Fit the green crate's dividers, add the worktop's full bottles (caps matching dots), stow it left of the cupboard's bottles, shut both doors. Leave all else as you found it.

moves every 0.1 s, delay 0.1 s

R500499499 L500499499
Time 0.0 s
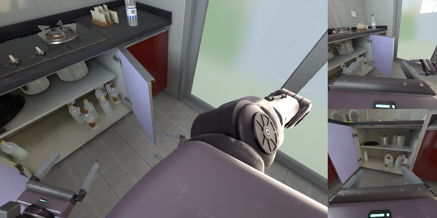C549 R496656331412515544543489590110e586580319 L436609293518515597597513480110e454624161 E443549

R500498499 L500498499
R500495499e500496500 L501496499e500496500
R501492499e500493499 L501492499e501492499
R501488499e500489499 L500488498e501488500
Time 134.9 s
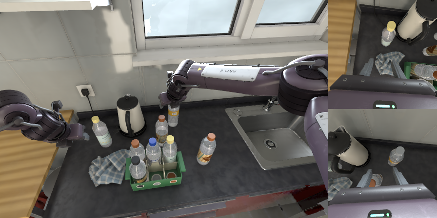C544 R506627390483586548594500534060e568541307 L416627336493591542599500516052e373548252 E500544

R519500535501506501500
R514499526501505500500
R509499516501503500500
R505499507
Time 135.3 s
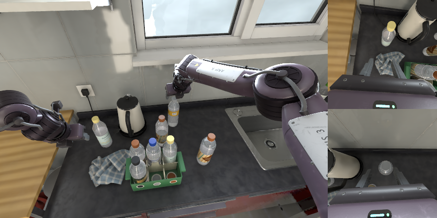C544 R514627406487586549597500525063e559547308 L416627336493591542599500516052e373548252 E500544

R504498502
hold
hold
hold
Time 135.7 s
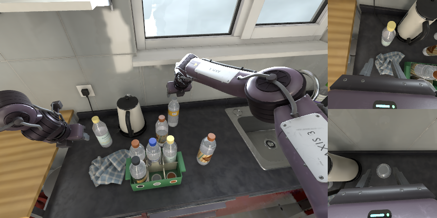C544 R515627409487586550597500524063e557548308 L416627336493591542599500516052e373548252 E500544

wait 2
R501500497
hold
R501499497
R501499497
hold
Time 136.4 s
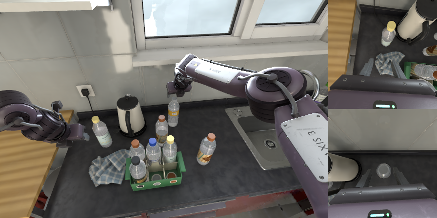C544 R515627409488586550597500524063e558548308 L416627336493591542599500516052e373548252 E500544

R501501499500500500492
R502510503
R502520506500501500485
R502523505
R501520501
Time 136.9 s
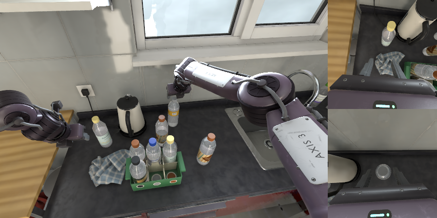C544 R515634411488586550597500523063e552555308 L416627336493591542599500516052e373548252 E500544

R502511498
hold
hold
R502498497500500500460
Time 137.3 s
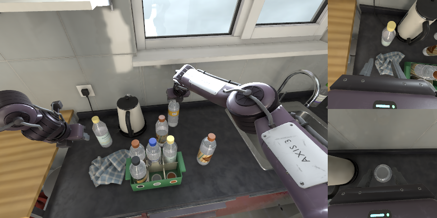C544 R515638412488586550597500523048e551557308 L416627336493591542599500516052e373548252 E500544

R501499497500500500460
R501499497500500500466
hold
hold
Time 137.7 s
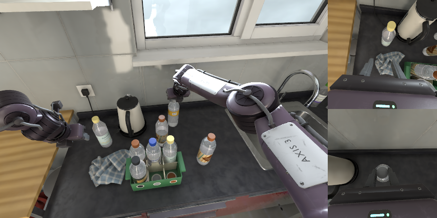C544 R515638412488586550597500523031e551557308 L416627336493591542599499516052e373548252 E500544

hold
hold
R502486494
R503472489500499500500
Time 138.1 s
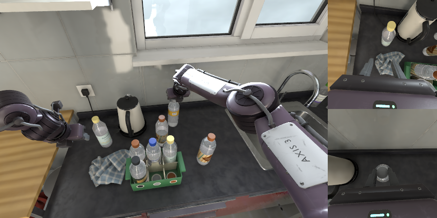C544 R515638411488586550597500523031e553556308 L416627336493591542599500516052e373548252 E500544

R507459480501498500500 L501498498
R509454466501496500500
R510453461500495501500
R509455461500495501500
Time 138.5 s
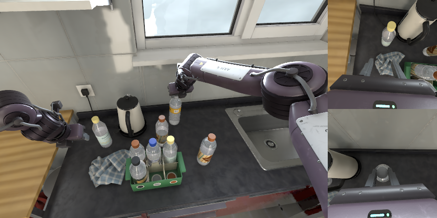C544 R518621400487585550596499527031e572539305 L416627336493591542599500516052e373548251 E500544

R507457463500496500500
R505457464499496500500
R502457463499495500500
R501457462500495500500
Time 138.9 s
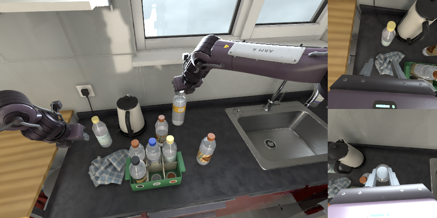C544 R520603385483586549594500534031e585528297 L415627336493591542599500517052e373548251 E500544

R499457462500496500500
R497457461500496500500
R495459460500495501500
R492464458500495501500
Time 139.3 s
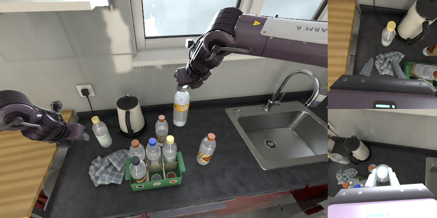C544 R519585368480586548592499540031e593520289 L415627336493591542599500516052e372548252 E500544

R487474454500495500500
R481485451499496500500
R476492450499496500500e497490495
R472497451500495500500e492490498
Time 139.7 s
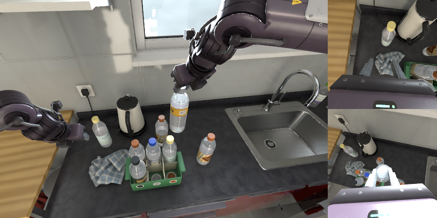C544 R512576348477586546589499546031e595515284 L415627336493591542599500516052e372548252 E500544

R469498453500495500500e487490502
R467501457500495501500e481491505
R469513463500495501500e480496509
R475528469500495500500e480503514
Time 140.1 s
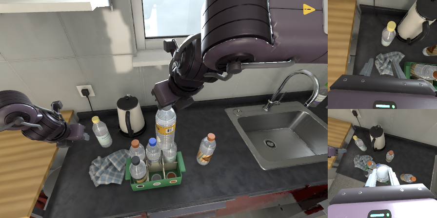C544 R498577329473586544585499553031e588512287 L415627336493591542599500516052e373548252 E500544

R485541481500496500500
R493548491500496501500
R498545495500496501500
R500536496
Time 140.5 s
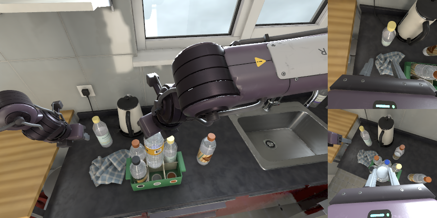C544 R492597322470586542581500558031e584519294 L416627337493591542599500516052e373548252 E500544

R500525496500499500500
R500514496
R500505497500499500500
hold
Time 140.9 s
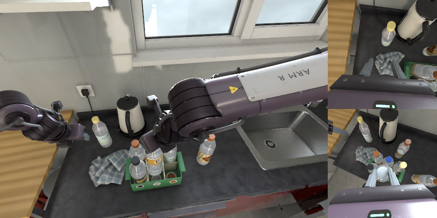C544 R491608321470586541580500560031e581523297 L415627336493591542599500516052e373548252 E500544

hold
hold
hold
R502497500
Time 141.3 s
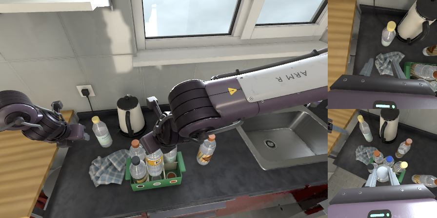C544 R491608321469586541580500560031e582523297 L416627336493591542599500516052e373548252 E500544

hold
hold
R501498499
hold
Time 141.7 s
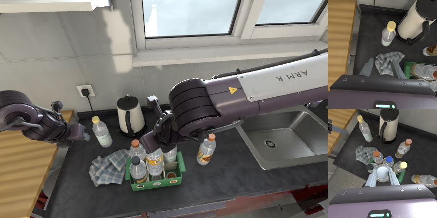C544 R491608321470586541580500560031e582523297 L415627336493591542599500516052e373548252 E500544

hold
hold
R502506497
R502514497500499501500
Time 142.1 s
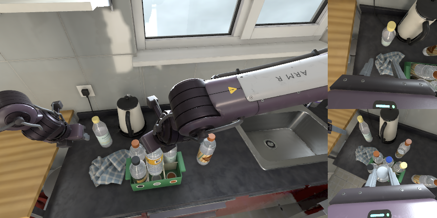C544 R491608322469586541580500560031e582524298 L415627336493591542599500516052e373548252 E500544

R502516498
R502514499
R502514498
R500514498
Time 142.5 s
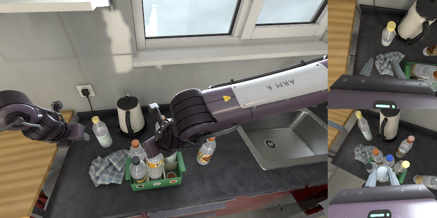C544 R491616321469586541579500561031e581529300 L415627336493591542599500516052e373548252 E500544

R501515498
R501516498
R501520498
R502523498
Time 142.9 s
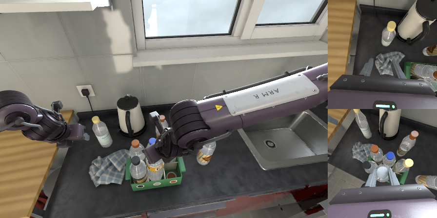C544 R491624321469586541579500561031e580534302 L415627336493591542599500516052e373548252 E500544

R501523498
R501521499
R501516499
R501510498e496505502
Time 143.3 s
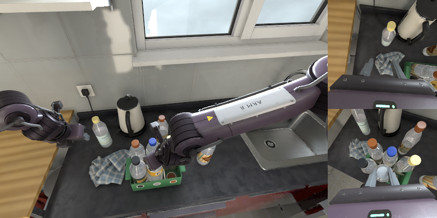C544 R491635321469586541579500561031e579541304 L416627336493591542599500516052e373548252 E500544

hold
R502500498
hold
hold
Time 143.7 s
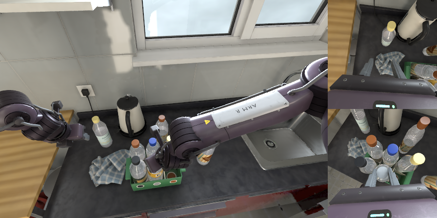C544 R491637321468586541579500561031e578541305 L416627336493591542599499516052e373548252 E500544

R501498499
hold
hold
hold
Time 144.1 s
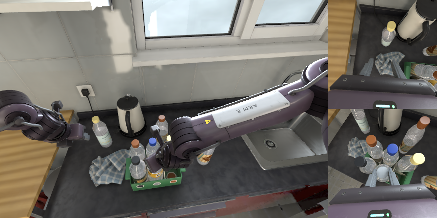C544 R491637321468586541579500561031e578541304 L416627336493591542599500516052e373548252 E500544

hold
hold
hold
hold
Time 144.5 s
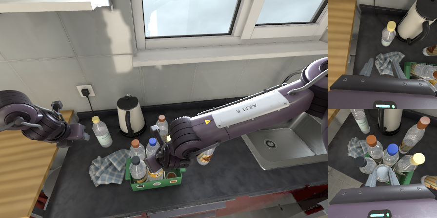C544 R491637321469586541579500561031e578541304 L416627336493591542599500516052e373548252 E500544

R501498498500500500521
R501499499
R501499499
hold
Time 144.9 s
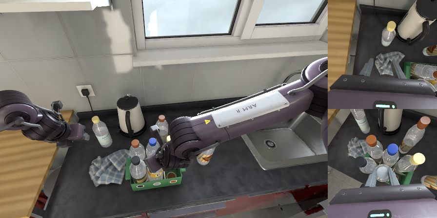C544 R491637321469586540579500561031e578541304 L416627336493591542599500516052e373548252 E500544

hold
hold
hold
R502491499
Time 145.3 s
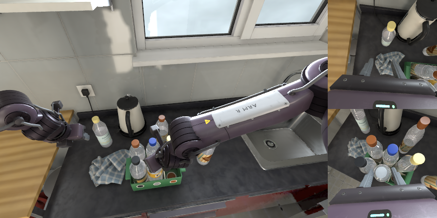C544 R491637321469586541579500561052e578541305 L415627336493591542599500516052e373548252 E500544

R502477499
R512474503500504500500
R527480508499509499505
R539488513498512499500
